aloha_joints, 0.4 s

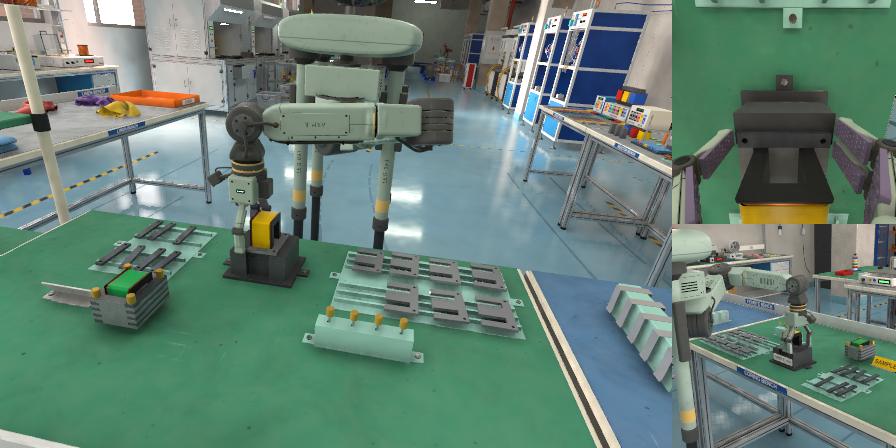R joints -47 105 84 124 74 87 13, 600 -114 70, 0 0 -100, -100 0 0, 104. Torso joints 614. Base. Camera 1325 186 466, -90 -14 -42, -18 98 6
[-0.821, 1.835, 1.461, 2.164, 1.290, 1.513, 0.219, 0.86, 0.614, 0.000, 0.000, 0.000]

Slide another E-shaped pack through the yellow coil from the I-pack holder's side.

[-0.828, 1.845, 1.439, 2.160, 1.270, 1.526, 0.226, 0.86, 0.614, 0.000, 0.000, 0.000]
